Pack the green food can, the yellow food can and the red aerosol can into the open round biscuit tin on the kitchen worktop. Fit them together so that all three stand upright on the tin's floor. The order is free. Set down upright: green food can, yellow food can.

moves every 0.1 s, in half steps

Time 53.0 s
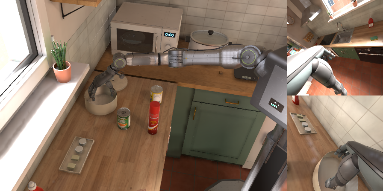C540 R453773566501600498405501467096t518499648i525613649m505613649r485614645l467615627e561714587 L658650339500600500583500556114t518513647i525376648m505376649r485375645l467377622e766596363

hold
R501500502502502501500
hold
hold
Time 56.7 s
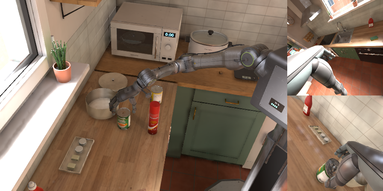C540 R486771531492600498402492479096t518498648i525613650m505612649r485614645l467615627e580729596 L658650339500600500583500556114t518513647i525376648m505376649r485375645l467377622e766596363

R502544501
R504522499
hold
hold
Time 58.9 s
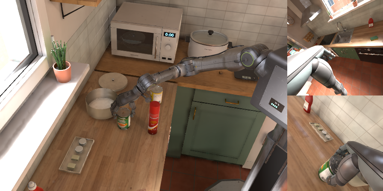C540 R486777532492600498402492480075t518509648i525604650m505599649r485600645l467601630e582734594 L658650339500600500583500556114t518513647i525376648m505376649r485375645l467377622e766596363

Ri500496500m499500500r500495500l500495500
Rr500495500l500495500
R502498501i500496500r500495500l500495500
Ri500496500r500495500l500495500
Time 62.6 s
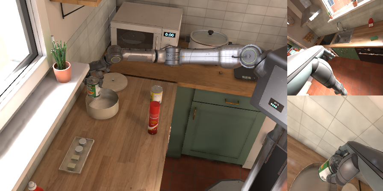C540 R440751569491600502402491519066t519512648i525595649m504597649r485589645l467591630e554709582 L658650339500600500583500556114t518513647i525376648m505376649r485375645l467377622e767596363

hold
R506492498
hold
R506492498
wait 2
R504510499
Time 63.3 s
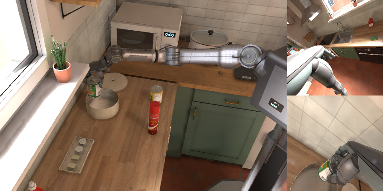C540 R440751569491600502402491519066t518512648i526595649m504597649r485589645l467591630e555709582 L658650339500600500583500556114t518513647i525376648m505376649r485375645l467377622e767596363

R504528499
R506558498
R504576501
R504582501
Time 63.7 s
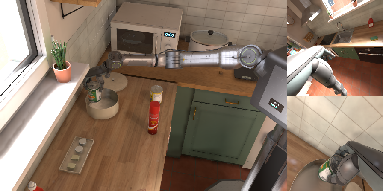C540 R440762569491600502402491519066t518512648i526595649m504597649r485589645l467591630e555713580 L658650339500600500583500556114t518513647i525376648m505376649r485375645l467377622e767596363

R504576501
R506558498
R506542498500500500500
R506528498
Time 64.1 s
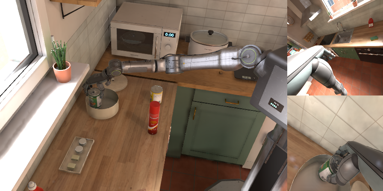C540 R440773569492600502402492519066t518512648i526595649m504597649r485589645l467591630e556718576 L658650339500600500583500556114t518513647i525376648m505376649r485375645l467377622e767596363

R504520501
R504510501
hold
hold
hold
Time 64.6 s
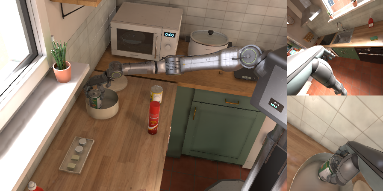C540 R441776569491600502402491519066t518512648i526595649m504597649r485589645l467591630e556720575 L658650339500600500583500556114t518513647i525376648m505376649r485375645l467377622e767596363

R504498499t500524497i499486498m501492498r500497500
R504500499t500499500i500499500m500499500r500499500
Ri500501500m500501500r500501500l500501500
hold
Rt500501500i500501500m500502500r500502500l500502500
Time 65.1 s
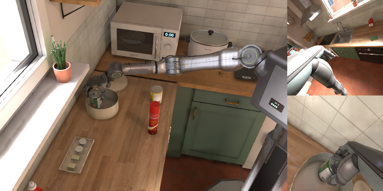C540 R441776569491600502402491519070t518509648i526596649m505598649r485590645l467592630e556720575 L658650339500600500583500556114t518513647i525376648m505376649r485375645l467377622e767596363

Ri500502500m500502500r500502500l500502500
Rt500497500i500506500m500506500r500505500l500506500
R502496499t500494499i500510500m500510500r500512500l500511500
R502480499t500493500i500514500m500515500r500515500l500514499
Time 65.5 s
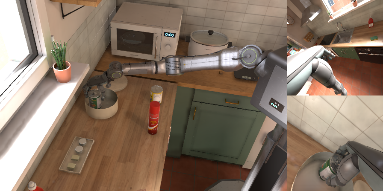C540 R441776569492600502402491519082t518505648i525603649m505605649r485600645l466603630e556720575 L658650339500600500583500556114t518513647i525376648m505376649r485375645l467377622e766596363

R502458499t500494500i499517499m500517500r500514500l501513497
R509426502t500495500i499517498m500514499r500511499l501509497
R520408505500504500500i500504500m500502500
R550416509501512502500i500496501m500495500r500503500
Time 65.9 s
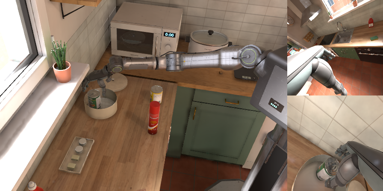C540 R441766569491600502402491520103t518499648i525619648m504620649r485613644l467613627e557716580 L658650339500600500583500556114t518513647i525376648m505376649r485375645l467377622e767596363

R579440513501522502500i500493501m500493500
R605468520501528502500m500496500
R621486522501534502500
R631498523501536502500
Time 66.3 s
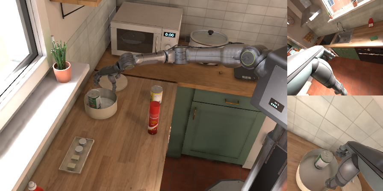C540 R460759573489599505408488537096t518499648i525612649m505613649r485613645l467614627e567714595 L659650339500600500583500556114t518513647i525376648m505376649r485375645l467377622e767596363

R633504522501538502500
R636504524502538499500
R634504524502538499500
R634504524502536499500
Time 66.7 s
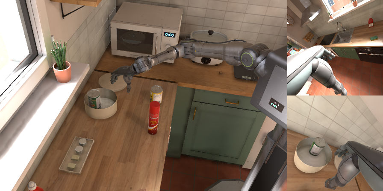C540 R483760577489599508419486557096t518498648i525612649m505613649r485613645l467614627e579710608 L658650339500600500583500556114t518513647i525376648m505376649r485375645l467377622e766596364

R636506524502536499500
R636504524502538499500
R636504524502538499500
R634504524502538501500
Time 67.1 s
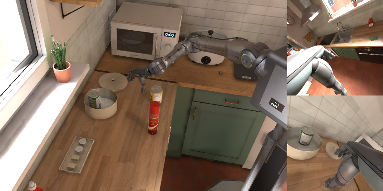C540 R506761581489599511433484573096t518498648i525612649m505613649r485613645l467614627e588704617 L658650339500600500583500556114t518513647i525376648m505376649r485375645l467377622e766595364

R634504524502538501500
R626504525502536499500
R612502522502532499500
R590504516501526498500
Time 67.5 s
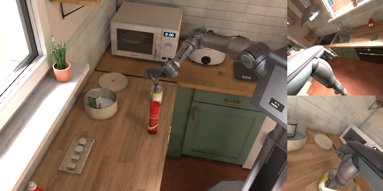C540 R526762585490598514450483585096t518498648i525612649m505613649r485613645l467614627e594700622 L659650339500600500583500556114t518513647i525376648m505376649r485375645l467377622e766595364

R566502512501518498500
R540502507499512498500
R520500505
hold
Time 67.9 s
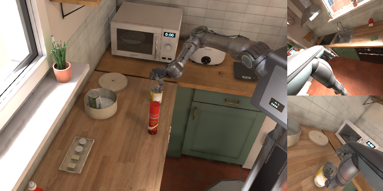C540 R533762586492599515456483588096t518498648i525612649m505613649r485613645l467614627e597699624 L658650339500600500583500556114t518513647i525376648m505376649r485375645l467377622e766595364

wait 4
R502498501
hold
hold
R502502501
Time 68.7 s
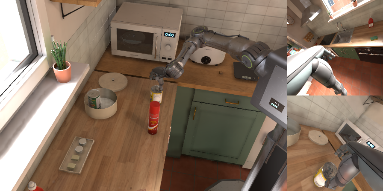C540 R533762586492599515456483588096t518498648i525612649m505613649r485613645l467614627e597699624 L658650339500600500583500556114t518513647i525376648m505376649r485375645l467377622e766595364

R502516501
R502534499
R504556499
R504568501502500501500
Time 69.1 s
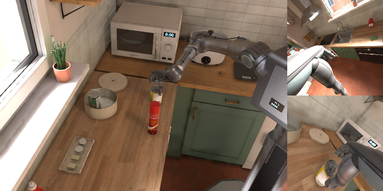C540 R533769586493599515456483588096t518498648i525612649m505613649r485613645l467614627e600707622 L659650339500600500583500556114t518513647i525376648m505376649r485375645l467377622e766595364

R504562501
R504548501
R504526499
hold
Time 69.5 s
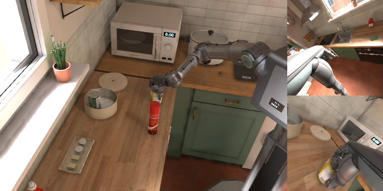C540 R533777586492598516456482588096t518498648i525612649m505613649r485613645l467614627e605721619 L658650339500600500583500556114t518513647i525376648m505376649r485375645l467377622e766595364

hold
hold
R502500501t500503500i500499500m500498500r500499500l500499501
Rt500507500i500495500m500495500r500496500l500496502
Rm500495500r500496500l500497501
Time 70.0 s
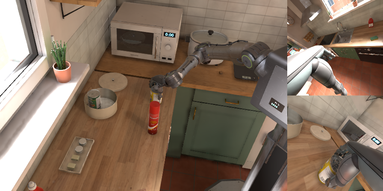C540 R533777587492598516456482588088t518503648i525609649m505610649r485611645l467611628e606721618 L658650339500600500583500556114t518513647i525376648m505376649r485375645l467377622e766595364

Rt499506500i500495500m500495500r500495500l500498501
Rt499506500i500495500m500495500r500495500l500497501
Rt500506500i500495500m500495500r500495500l500493502
Rt500501500i500495500m500495500r500495500l500492501
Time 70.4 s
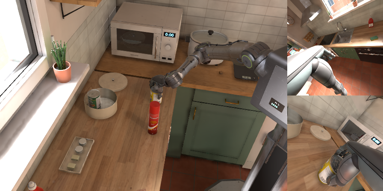C540 R533777586492598516456482588077t518508648i525603649m505603649r485605645l467605630e606721618 L659650339500600500583500556114t518513647i525376648m505376649r485375645l467377622e766595364

Ri500495500m500495500r500495500l500494500
Rt500499500i500495500m500495500r500495500l500496500
Ri500495500m500495500r500495500l500495500
Ri500495500m500500501r500495500l500494500
Ri500495500m500501500r500495500l500495500
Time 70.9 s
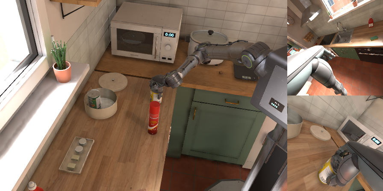C540 R533777587492598516456482588072t518507648i525596649m505599649r485596645l467595630e606721618 L658650339500600500583500556114t518513647i525376648m505376649r485375645l467377622e766595364

Rt500510500m500498499r500495500l500499500
Rt501528498i500488499m500492499
Rt503543493i500480497m500488498
Rt503545491i499476496m500487498
